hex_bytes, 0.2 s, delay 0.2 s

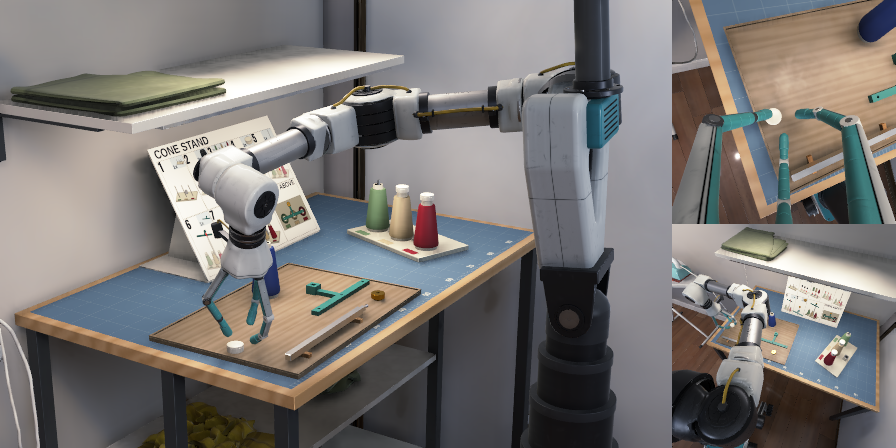R -160 725 1719, -8 93 35, 98 0 21, 40, tips 0 -27 200, 23 13 200, -22 13 199. Camera 772, 0 30 96, 100 0 0

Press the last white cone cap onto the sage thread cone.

800800800800800800D468007EC8017E87F28018197F1800
